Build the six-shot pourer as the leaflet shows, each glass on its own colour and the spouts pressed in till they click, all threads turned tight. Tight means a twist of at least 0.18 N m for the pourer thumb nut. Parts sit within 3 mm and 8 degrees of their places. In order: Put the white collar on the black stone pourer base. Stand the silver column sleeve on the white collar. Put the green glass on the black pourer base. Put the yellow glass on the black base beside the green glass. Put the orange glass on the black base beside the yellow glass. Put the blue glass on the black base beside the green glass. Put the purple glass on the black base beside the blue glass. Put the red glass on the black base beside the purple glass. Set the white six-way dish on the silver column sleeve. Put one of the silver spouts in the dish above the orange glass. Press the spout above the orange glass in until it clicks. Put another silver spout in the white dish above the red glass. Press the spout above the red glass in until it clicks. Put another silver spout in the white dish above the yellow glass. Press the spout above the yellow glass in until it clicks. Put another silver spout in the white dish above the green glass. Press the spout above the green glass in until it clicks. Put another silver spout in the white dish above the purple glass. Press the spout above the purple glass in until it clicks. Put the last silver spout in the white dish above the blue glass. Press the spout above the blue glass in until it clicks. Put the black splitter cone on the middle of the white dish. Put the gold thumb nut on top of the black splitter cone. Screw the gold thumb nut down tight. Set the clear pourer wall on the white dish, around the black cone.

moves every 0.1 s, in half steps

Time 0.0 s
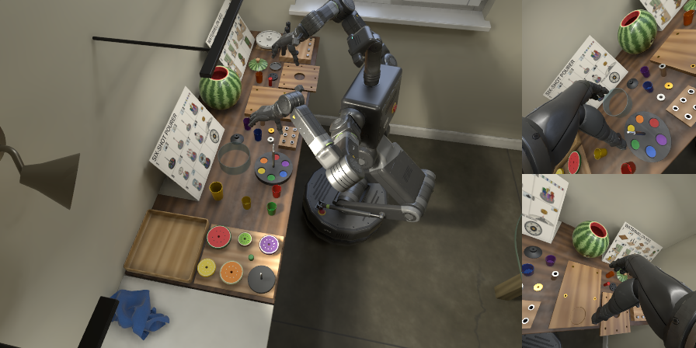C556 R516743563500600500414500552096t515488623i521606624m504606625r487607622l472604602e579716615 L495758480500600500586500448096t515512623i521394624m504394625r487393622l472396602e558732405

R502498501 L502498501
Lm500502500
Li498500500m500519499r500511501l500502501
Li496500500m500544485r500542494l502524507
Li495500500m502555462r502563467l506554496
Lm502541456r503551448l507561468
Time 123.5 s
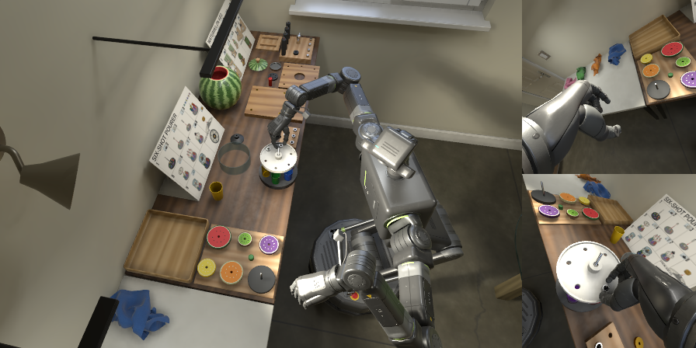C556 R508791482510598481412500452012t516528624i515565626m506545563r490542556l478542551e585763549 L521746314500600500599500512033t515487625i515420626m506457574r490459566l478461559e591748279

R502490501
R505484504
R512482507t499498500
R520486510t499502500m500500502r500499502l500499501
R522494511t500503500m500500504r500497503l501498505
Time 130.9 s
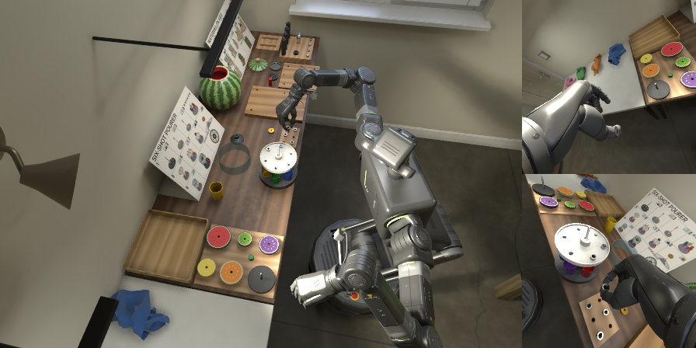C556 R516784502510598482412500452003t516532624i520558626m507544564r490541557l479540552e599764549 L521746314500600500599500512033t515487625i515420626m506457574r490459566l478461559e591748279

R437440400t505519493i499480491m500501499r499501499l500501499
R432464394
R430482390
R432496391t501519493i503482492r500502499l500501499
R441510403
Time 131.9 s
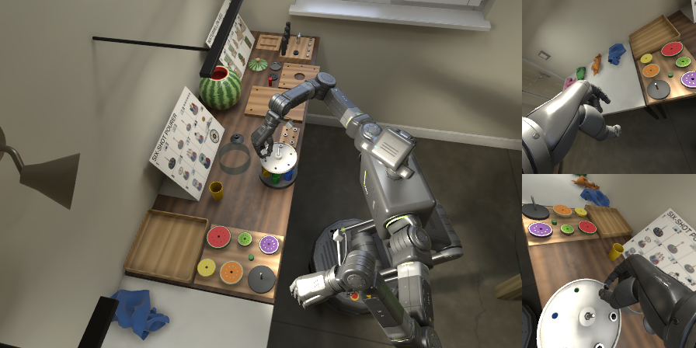C556 R491784463511598482412501452004t519533624i516558625m507545563r490543555l478542550e557762540 L521746314500600500599500512033t515487625i515420626m506457574r490459566l478461559e591748279

hold
hold
hold
hold
R503498500
R504498501500500503500t499519493i504481492
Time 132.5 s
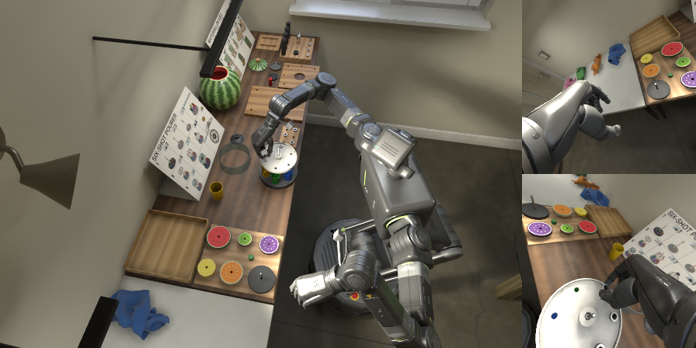C556 R491785463510598482412500452004t518532624i516558625m507545563r490543555l478542550e557762540 L521746314500600500599500512033t515487625i515420626m506457574r490459566l478461559e591748279

R504500501501500508500
R505502504502500511500
R503506502
R502508501
R502510501
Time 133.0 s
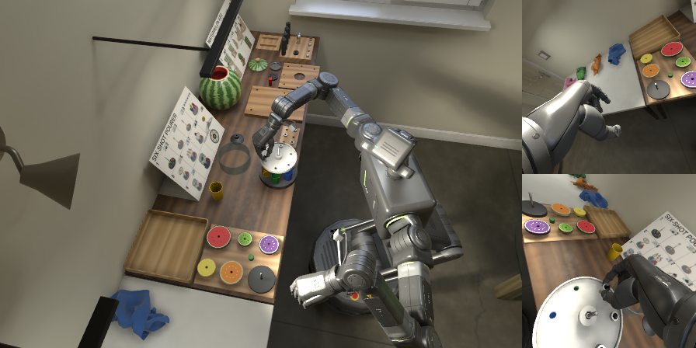C556 R491786464505598483412496452003t514533623i521558626m507545563r490543555l478542550e559762541 L521746314500600500599500512033t515487625i515420626m506457574r490459566l478461559e591748279

R503510500t505517494i499480491
R503512500
R502512501t506518494
R502510501
R502510501i502481492
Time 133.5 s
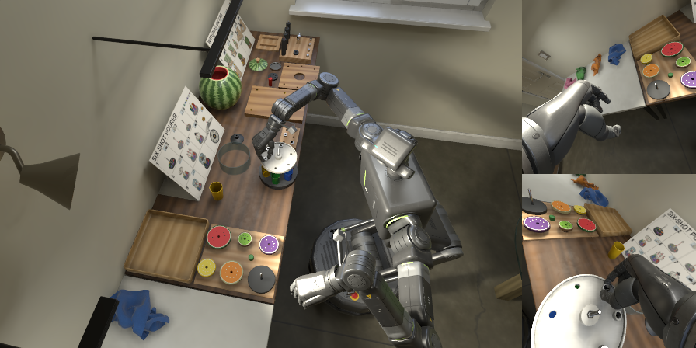C556 R492790464505598483412496452004t517532624i517558625m507545563r490543555l478542550e560763541 L521746314500600500599500512033t515487625i515420626m506457574r490459566l478461559e591748279

R503508500
hold
hold
R502498501
hold
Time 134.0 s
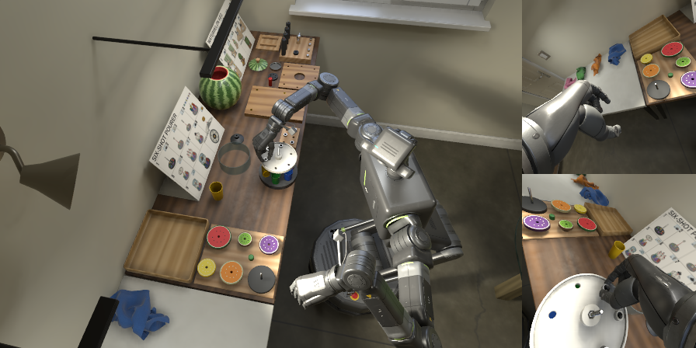C556 R492791464505598483412496452004t518532624i516558625m507545563r490543555l478542550e560764542 L521746314500600500599500512033t515487625i515420626m506457574r490459566l478461559e591748279

hold
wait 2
Rt500519494
hold
hold
Rt500513496i502487496
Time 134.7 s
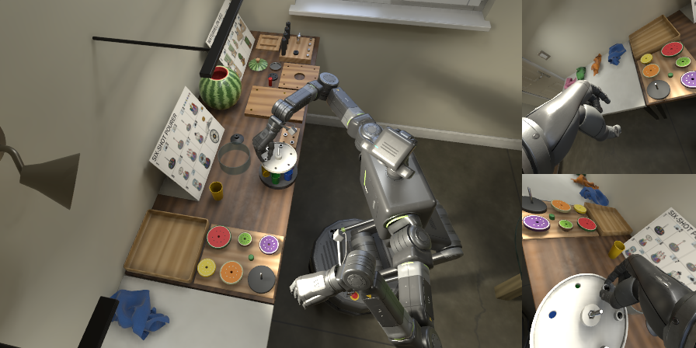C556 R492791464505598483412496452004t517532624i516558625m507545563r490543555l478542550e560764542 L521746314500600500599500512033t515487625i515420626m506457574r490459566l478461559e591748279

Rt500503499i500497499
Rt501499500i500501500
Rt501498500
Rt501498500i500502500
Rt500498500i499503500
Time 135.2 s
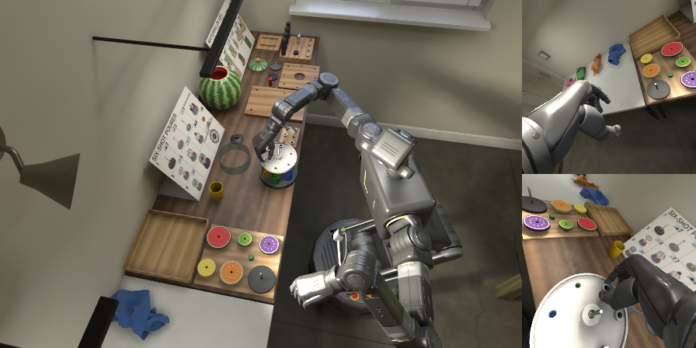C556 R492791464505598483412496452007t518530624i516560625m507545563r490543555l478542550e560764542 L521746314500600500599500512033t515487625i515420626m506457574r490459566l478461559e591748279

Rt500497500i499504500
Rt500498500i499505500
Rt500499500
R502498501i499505500
R502496501
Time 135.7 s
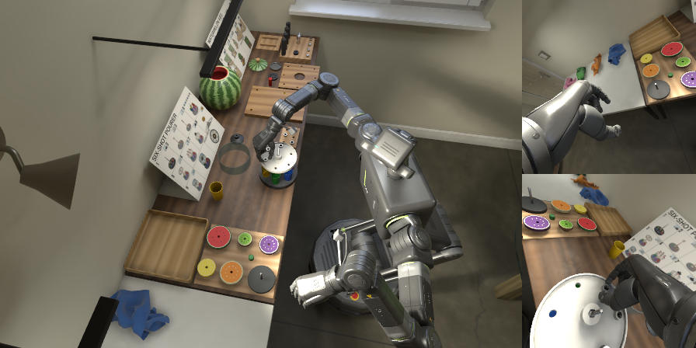C556 R492791464505598483412496452011t518527624i515563624m507545563r490543555l478542550e561764542 L521746314500600500599500512033t515487625i515420626m506457574r490459566l478461559e591748279

R502488501i500504501
R504482501
R514480505
R520484510t499500500m500499505r500499502l500499501
R523492512t498500500i500499500m500498507r500498506l501498505
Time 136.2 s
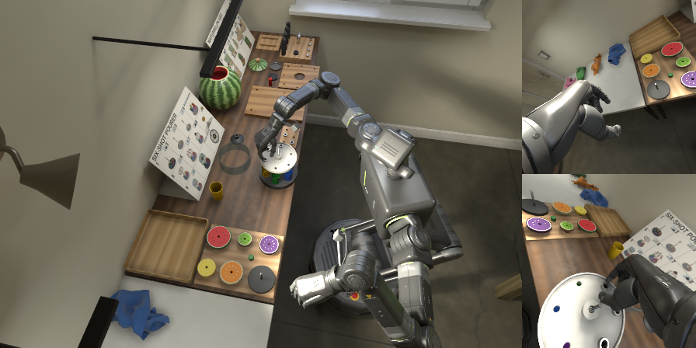C556 R494787465505598483412496452013t517527624i515566626m507544565r490543557l478541551e562763542 L521746314500600500599500512033t515487625i515420626m506457574r490459566l478461559e591748279

R522502511m500498508r500498504l500498504
R514512505m499500504r500499507l501499506
R506518502m499501503r500499505
R503524500t499497501m500500502l501500504
R504524501t499495501m500500502
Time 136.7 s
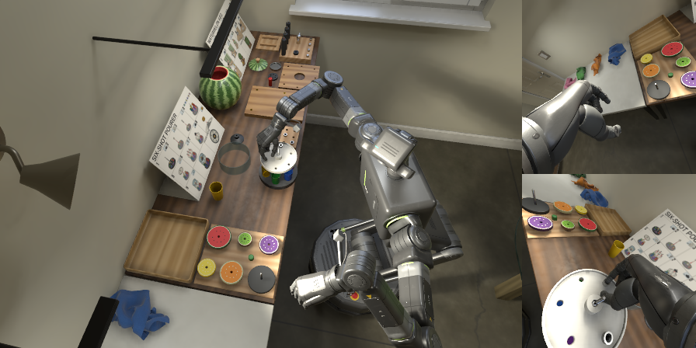C556 R496789466503598482412494452008t515530624i516565625m506543572r490540565l479539559e565763544 L521746314500600500599500512033t515487625i515420626m506457574r490459566l478461559e591748279

R506526502
R506526502t500495501
Rt501494501i499501500
R504522501t501493501
R506514502
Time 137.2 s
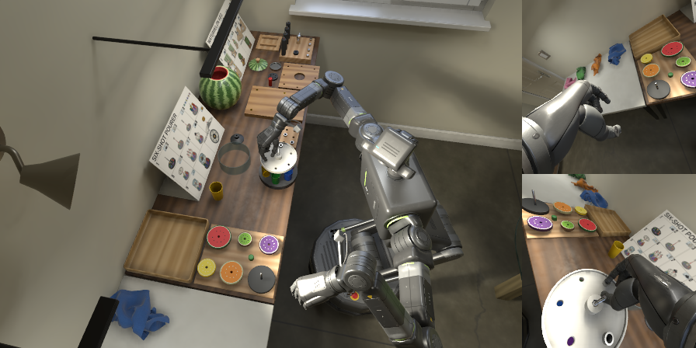C556 R496789466502598482412493452008t514531624i515565625m506543573r490540565l479539559e566764544 L521746314500600500599500512033t515487625i515420626m506457574r490459566l478461559e591749279

R506502502t502492502i499501501
R506490502
R504482501t502491502
R504484501
Rt503493501
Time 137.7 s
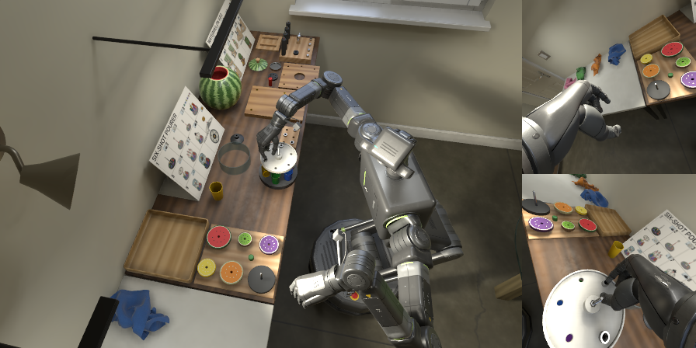C556 R496787466505598483412496452012t514527625i515566626m506543573r490540565l479539559e565763543 L520746314500600500599500512033t515487625i515420626m506457574r490459566l478461559e591748279

Rt503494501i500499500
hold
hold
R508494509t503488500i500506500m500500501r500500501
R516484522t503484500i500508500
R529478547t503483500
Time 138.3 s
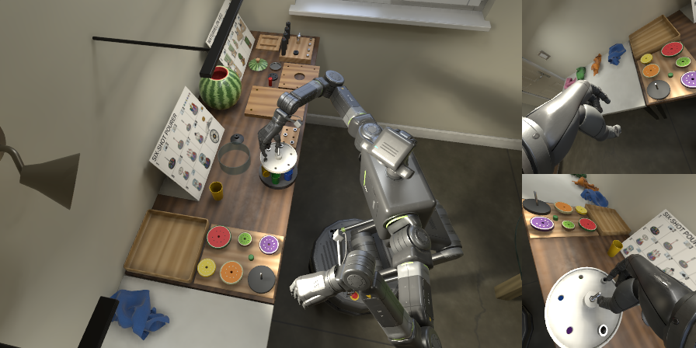C556 R498785469505598483412496452027t517516625i515572626m506543574r490540566l479539559e566763544 L521746314500600500599500512033t515487625i515420626m506457574r490459566l478461559e591748279

R542478574498500499500t499497500
R552484594500500497500t498505500
R556490605500500497500t498507500
R558504609500500497500
R558522609e611504506
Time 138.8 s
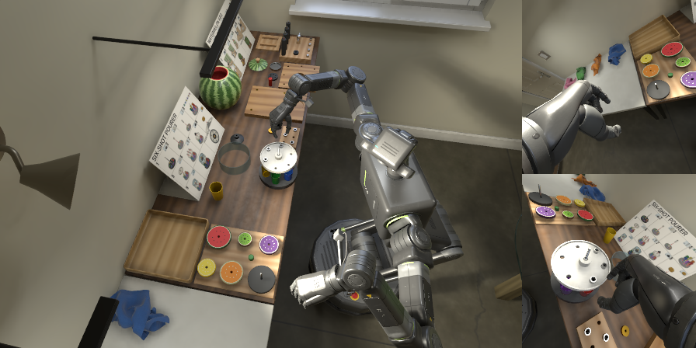C556 R510783491506598482412497452025t516519625i515574626m506543574r490540566l479539559e590763549 L521746314500600500599500512033t515487625i515420626m506457574r490459566l478461559e591748279

R555542604501498496500e603510500
R552558597499498494500
R547568591
R547574588
R541568579501500498500
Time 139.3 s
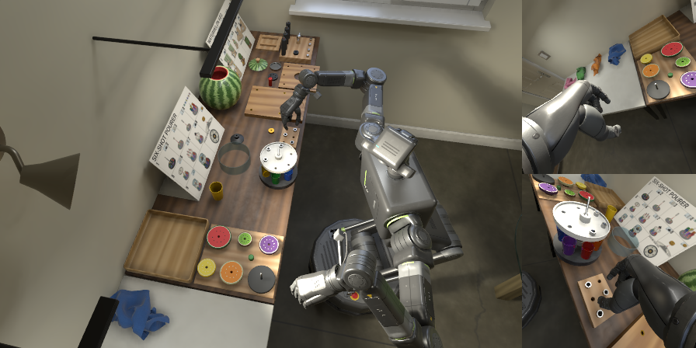C556 R524800518509598481413499452024t516519625i515574626m506543574r490540566l479539559e613764548 L521746314500600500599500512033t515487625i515420626m506457574r490459566l478461559e591748279

R537562568
R522550544501500498500
R512542521
R504526505
R500512500
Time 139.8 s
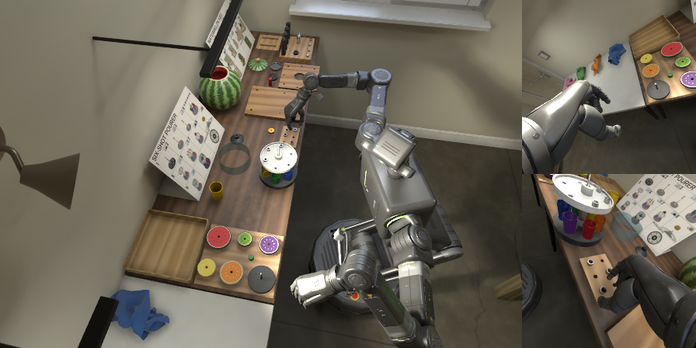C556 R528810526510598482413500451024t516519625i515574626m506543574r490540566l479539559e620764546 L521746314500600500599500512033t515487625i515420626m506457574r490459566l478461559e591748279

Re497508500
hold
hold
R500498500
hold
hold
R498498499
hold
hold
R498498499
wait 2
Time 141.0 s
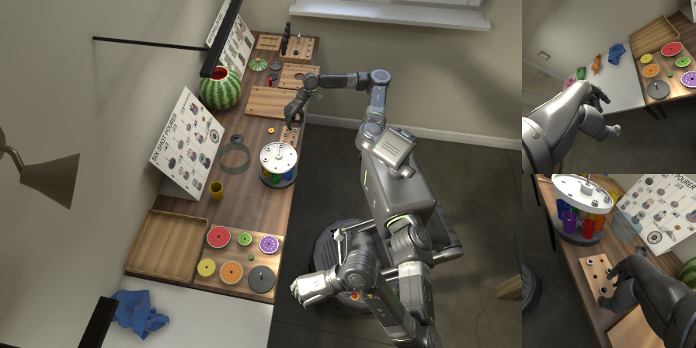C556 R528810526510598482412500452024t516519625i515574626m506543574r490540566l479539559e619765546 L521746314500600500599500512033t515487625i515420626m506457574r490459566l478461559e591748279

R498506499t499504500i500495500
R498514499t499505500i500494500
R498520499t500505500i500493500
R498520499t500505500i500493500
R498518499t500505500i500493500
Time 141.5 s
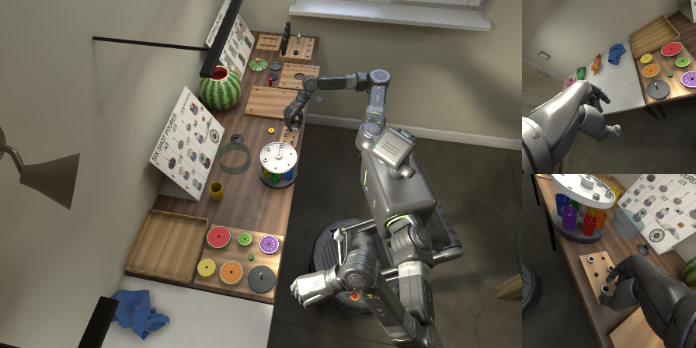C556 R527814526510598482412500452015t515525625i515567626m506543574r490540566l479539559e619765546 L521746314500600500599500512033t515487625i515420626m506457574r490459566l478461559e591748279

R500514500t500505500i500493500
Rt500506500i501493500
Rt500506500i501493500
Rt500507499i501493499
Rt500508499i500498499
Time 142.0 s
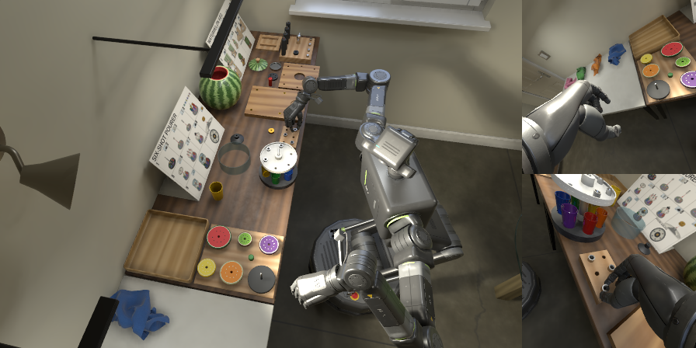C556 R527815526510598482412500452006t515530625i516558627m506543574r490540566l479539559e619765546 L521746314500600500599500512033t515487625i515420626m506457574r490459566l478461559e591748279

Rt500508498i501492497
Rt501515496i503484495m500500498r500500498l500500498
Rt501522492i504477491m500500497r500500497
Rt502522492i504477491m500500497l501500497
Rm500500497r500500497
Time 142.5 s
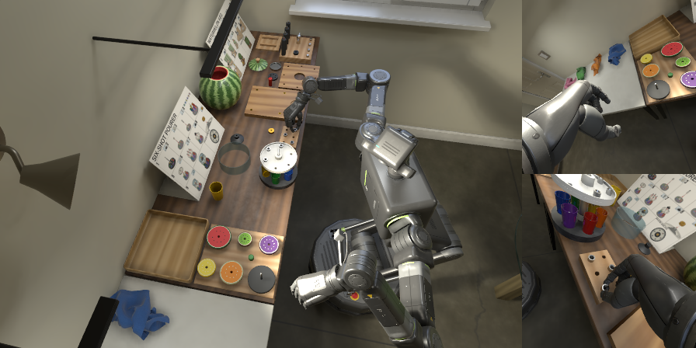C556 R527815526510598482412500452003t515532625i517557626m506543571r490540563l479540557e619765546 L521746314500600500599500512033t515487625i515420626m506457574r490459566l478461559e591748279

R500496497m500500497r500500497l501501498
R500484500m500500497l500500498
R500470500t503518494i504481492m500500497r500500497l500500498
R500460500t502512496i502487495m500500497l500500498
R502454494t502510497i501488496m500500497r500501497l500501498
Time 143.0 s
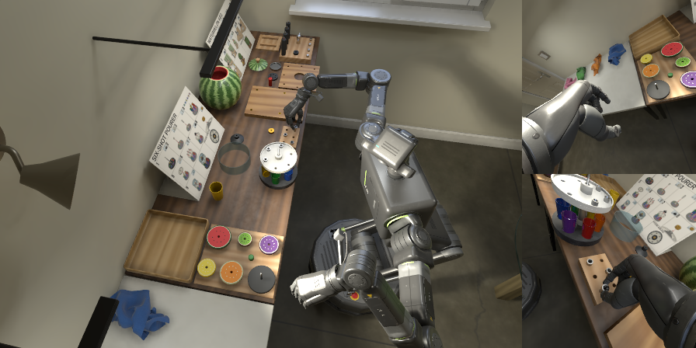C556 R527810526510598482412500452004t514531624i518557626m506543566r490540559l479540553e619765546 L521746314500600500599500512033t515487625i515420626m506457574r490459566l478461559e591748279

R502450487t503511497m500500497l500501498
R506440469i501489496r500501498l500501498
R512424444m500501498r500501498e503500500
R518412423e494502501
R519402412t503514496i502487495m500501499r499501499l500501499
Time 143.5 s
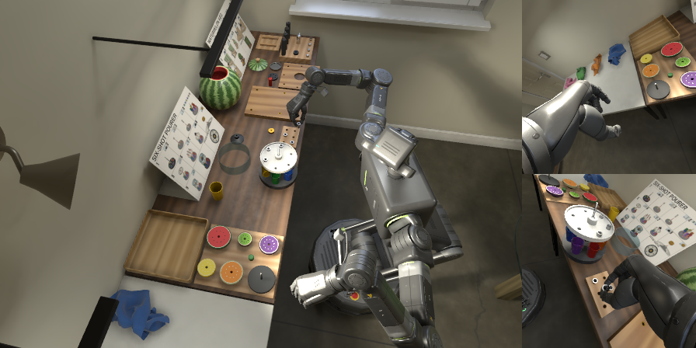C556 R530792513510598482412500452005t515531625i516557626m506545563r490542556l478541551e620764546 L521746314500600500599500512033t515487625i515420626m506457574r490459566l478461559e591748279

R515406401t503516496i503485495r499502499
R505418391t503518495i503483494
R490440380t503520494i503481493r500501500
R472464374t503521493i503478491
R456486372
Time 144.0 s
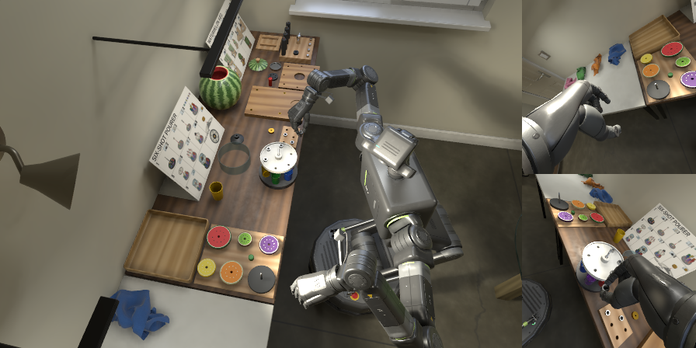C556 R529776488510598483413500452004t516531625i516557626m506545563r490543556l478542551e603762549 L521746314500600500599500512033t515487625i515420626m506457574r490459566l478461559e591748279

R440500374498500499500t503522493
R425510386t503520494i504480492
R411514398t503522493i504478491
R409518414i502477490e365510456
R416520432t504520493e397506457
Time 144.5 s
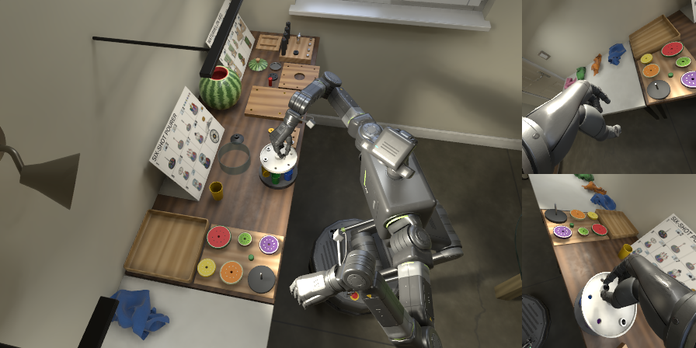C556 R508779458511598482413501451004t514532625i518557627m506545563r490543556l478542551e563763543 L520746314500600500599500512033t515487625i515420626m506457574r490459566l478461559e591748279

R439522454t505521493e437504470
R467526478
R489524494
R499514504t506518494i501480492
R500504503t505512497i499486495
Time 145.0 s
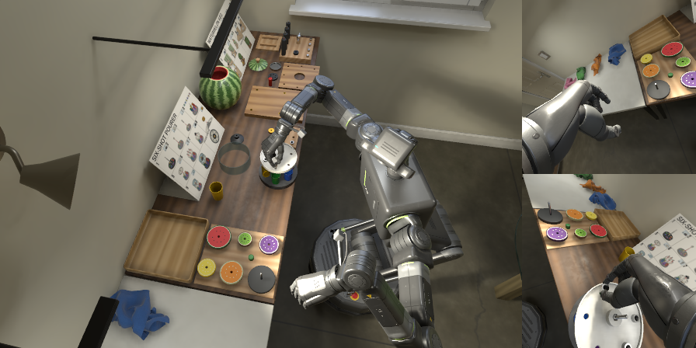C556 R502784454511598482413500451004t515532625i520557627m506545563r490543556l478542551e555764539 L521746314500600500599500512033t515487625i515420626m506457574r490459566l478461559e591748279

Rt505510497i498488495
hold
Rt502511497i502489496
Rt500512497
R503498502
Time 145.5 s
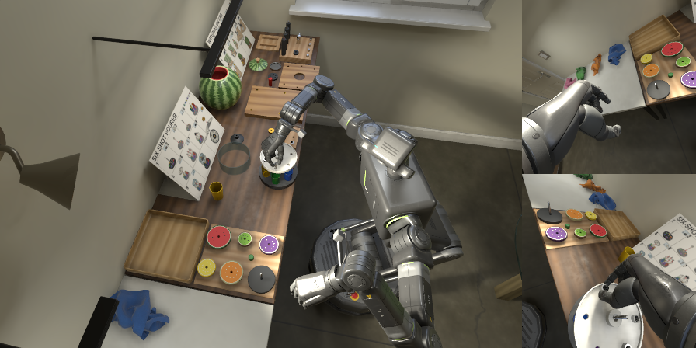C556 R502785453510598482413500452005t518530625i516557626m506545563r490543556l478542551e555764539 L521746314500600500599500512033t515487625i515420626m506457574r490459566l478461559e591748279

R505498504
hold
hold
hold
R499498502t499511497
R498500503
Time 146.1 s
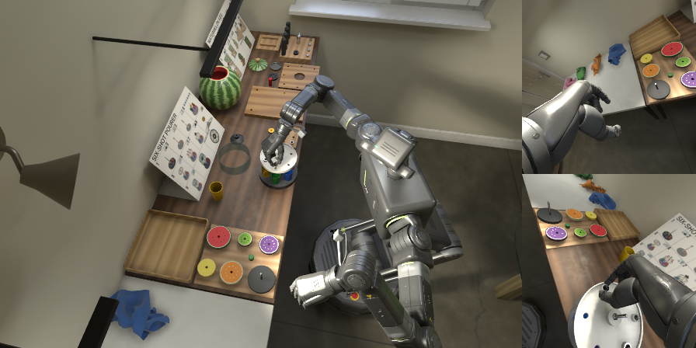C556 R502785454510598482413500452005t517531625i516557626m506545563r490543556l478542551e555764539 L521746314500600500599500512033t515487625i515420626m506457574r490459566l478461559e591748279

R498502503
R500506503
R500510503
R502512501
R502510501
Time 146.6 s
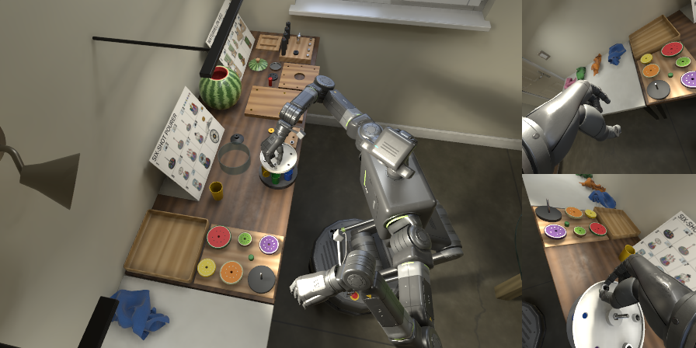C556 R501787454510598482413500452005t517531625i516557626m506545563r490543556l478542551e556765539 L521746314500600500599500512033t515487625i515420626m506457574r490459566l478461559e591748279

R503510500
R503510500
R502510501
R502510501
R503508500
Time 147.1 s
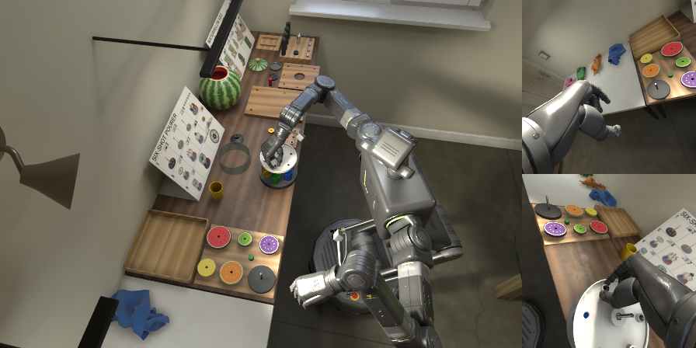C556 R501790454510598482413500452005t517531625i516557626m506545563r490543556l478542551e557766540 L521746314500600500599500512033t515487625i515420626m506457574r490459566l478461559e591748279

R506502499
R506498499
hold
hold
hold
Rt500506498i501494498
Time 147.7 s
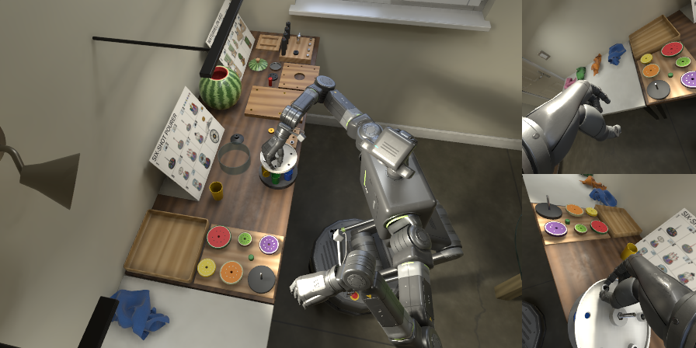C556 R502791454510598482413500452005t517531625i516557626m506545563r490543556l478542551e557766540 L521746314500600500599500512033t515487625i515420626m506457574r490459566l478461559e591748279

Rt500501500i500499500
Rt500499500i500501500
Rt500498500i500502500
Rt500498500i500502500
Rt500498500i499503500
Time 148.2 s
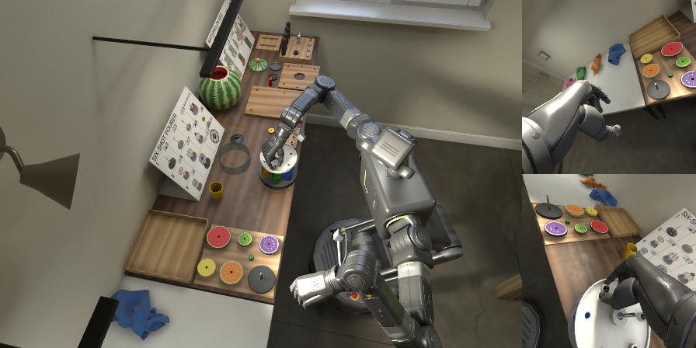C556 R502790454510598482413500452009t516528625i516559626m506545563r490543556l478542551e557766540 L521746314500600500599500512033t515487625i515420626m506457574r490459566l478461559e591748279

Rt500496499i499509499m500499504r500498504l500498503
Rt499499500i499509499r500499503l500499503
Rt499501500i499509499m500499508r500498507l501498506
Rt499502500l501499503
R501494498i499506501m500501504r500500504
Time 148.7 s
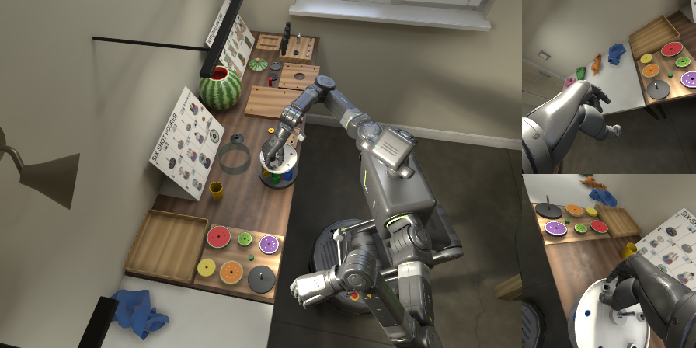C556 R502790454510598482412500452012t515527625i515566624m507543571r490541563l478540556e557766540 L521746314500600500599500512033t515487625i515420626m506457574r490459566l478461559e591748279

R501488498m500500502r500500502l500500502
R506484502m500500502r500500502
R517484508i500499501m500500502
R524488511i501496500m500500502r500500502l500500502
R526494512
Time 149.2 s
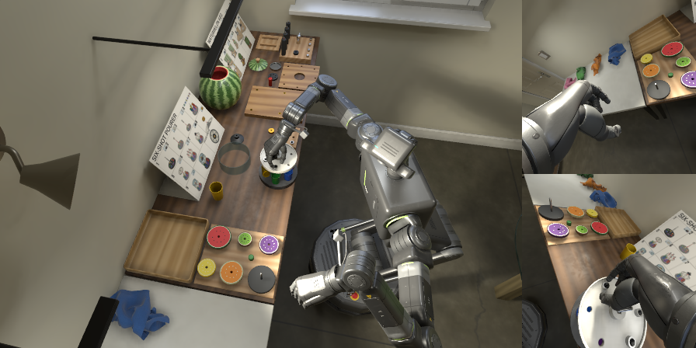C556 R505787455510598482413500452013t515528625i515568626m507543574r490541566l478540559e558765541 L521746314500600500599500512033t515487625i515420626m506457574r490459566l478461559e591748279

R520504510
R511512506l501499501
R504520501
R502522501
R503526502i499500501
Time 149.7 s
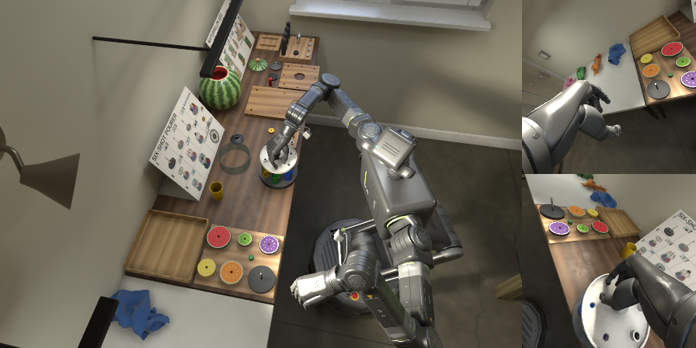C556 R506789456509598481412498452011t515528625i516565625m507543574r490541566l479539560e562765542 L521746314500600500599500512033t515487625i515420626m506457574r490459566l478461559e591748279

R503526502501500496500
R503526502
Ri499502501
R505522504
R505512504
R504502505i499504502
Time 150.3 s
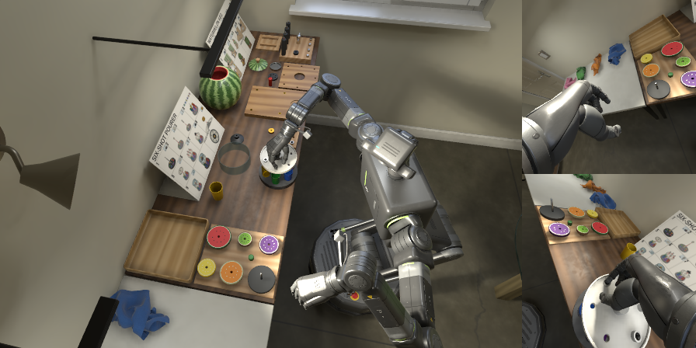C556 R506789456508598480412498452011t515528625i515564625m507543574r490541566l479539560e562766542 L521746313500600500599500512033t515487625i515420626m506457574r490459566l478461559e591749279

R502490504i499503501
R500486503
R500488500i499501500
Ri500499500
R503496500
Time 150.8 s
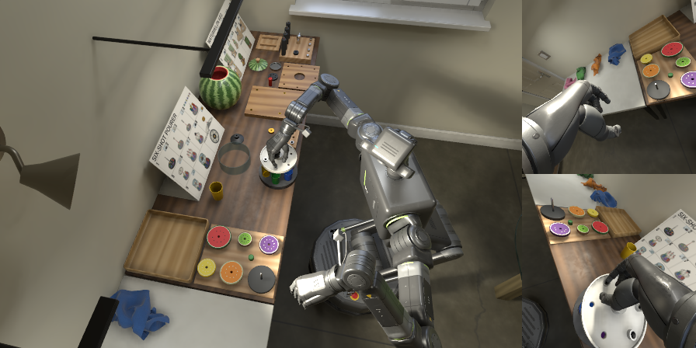C556 R507787456511598482412500452013t515528625i514568626m507543574r490541566l479539560e561765542 L521746314500600500599500512033t515487625i515420626m506457574r490459566l478461559e591748279

Ri501498499
R502494501t500499500i501500499
R502478507t500493500i500507500
R503454512502500501500t500492500
R505426526505500504500
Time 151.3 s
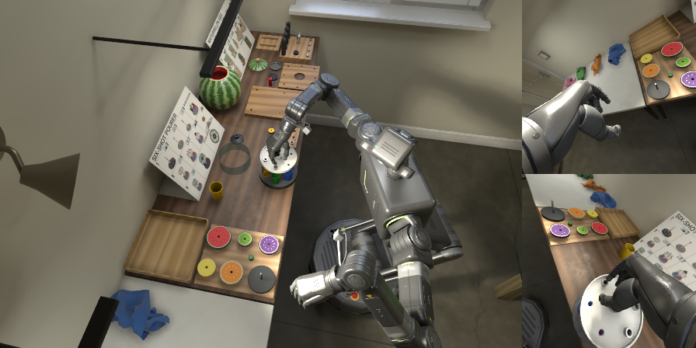C556 R507784457511598482412501452017t515524625i515570626m507543574r490541566l479539560e560764542 L521746314500600500599500512033t515487625i515420626m506457574r490459566l478461559e591748279

R507412543506500505500
R513424575506500505500
R517450603508500503500
R520478623508500503500
R522502627508500503500
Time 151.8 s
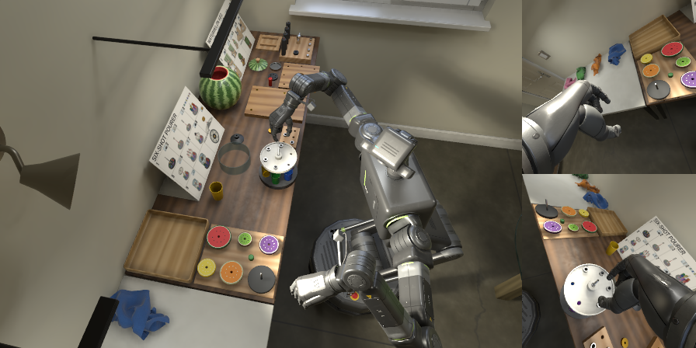C556 R509768475507599487412500452023t515520625i515573626m507543574r490541566l479539560e571761546 L521746314500600500599500512033t515487625i515420626m506457574r490459566l478461559e591748279

R520530623509500504500
R519554614509500504500
R515578596509500504500e608504509
R514596581509500504500
R511606568506498505500
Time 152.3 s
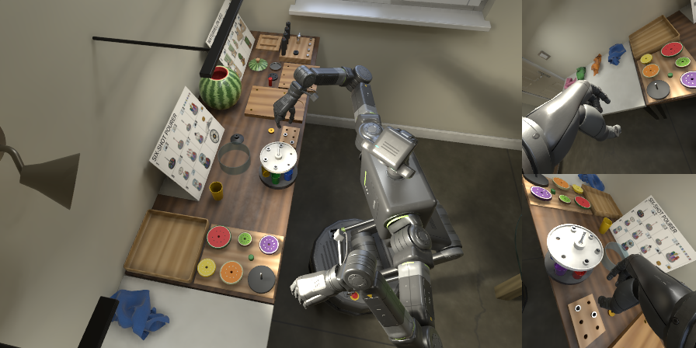C556 R514780503503600494412500452023t515520625i515573626m507543574r490541566l479539560e599762549 L521746314500600500599500512033t515487625i515420626m506457574r490459566l478461559e591748279

R512612564508500503500
R509600554506500505500
R507586543506500505500
R505564526
R503546512
